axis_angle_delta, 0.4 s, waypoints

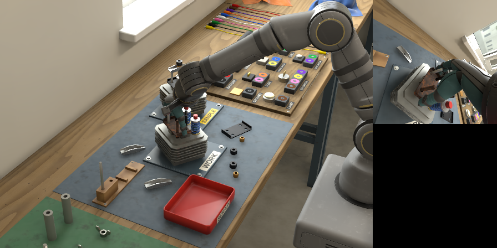R 548 22 100, -7 -10 -99, 81 -59 0, 75, tips 13 -4 104, 18 83 105, 4 84 105. Base. Camera 9 1082 887, 36 -75 -55, -90 -44 2

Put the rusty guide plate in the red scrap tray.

position: 0.0 0.0 5.3; gripper: 6.0; thumb: 0.1 2.6 0.0; index: 0.0 -1.8 0.1; middle: 0.0 -0.8 0.0
base: 0.0 0.0 0.0
